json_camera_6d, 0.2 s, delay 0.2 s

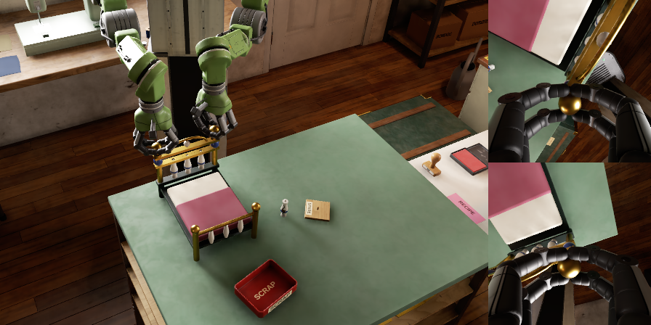R -234 -32 1386, -3 72 69, -99 8 -13, 0, tips 18 -9 129, 18 5 129, -18 8 130, -18 -9 130. L -83 -83 1446, -3 73 69, -81 -42 40, 0, tips 19 7 130, 18 -8 130, -18 -11 130, -18 11 130. Base. Camera 1117, 3 -73 -69
{"right": {"position": [-0.234, -0.032, 1.386], "rotation": [0.152, 0.687, -0.711, -0.988, 0.082, -0.132], "gripper": 0.000, "thumb": [0.018, -0.009, 0.129], "index": [0.018, 0.005, 0.129], "middle": [-0.018, 0.008, 0.130], "ring": [-0.018, -0.009, 0.130]}, "left": {"position": [-0.083, -0.083, 1.446], "rotation": [-0.580, 0.546, -0.605, -0.814, -0.417, 0.405], "gripper": 0.000, "thumb": [0.019, 0.007, 0.130], "index": [0.018, -0.008, 0.130], "middle": [-0.018, -0.011, 0.130], "ring": [-0.018, 0.011, 0.130]}, "base": [0.000, 0.000, 0.000]}

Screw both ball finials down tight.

{"right": {"position": [-0.234, -0.032, 1.385], "rotation": [-0.749, 0.437, -0.498, -0.661, -0.533, 0.527], "gripper": 0.000, "thumb": [0.018, -0.001, 0.125], "index": [0.018, -0.007, 0.121], "middle": [-0.018, -0.006, 0.122], "ring": [-0.018, 0.005, 0.121]}, "left": {"position": [-0.082, -0.083, 1.446], "rotation": [-0.998, -0.058, 0.013, 0.049, -0.685, 0.727], "gripper": 0.000, "thumb": [0.018, -0.001, 0.124], "index": [0.018, 0.007, 0.121], "middle": [-0.018, 0.003, 0.122], "ring": [-0.018, -0.004, 0.121]}, "base": [0.000, 0.000, 0.000]}
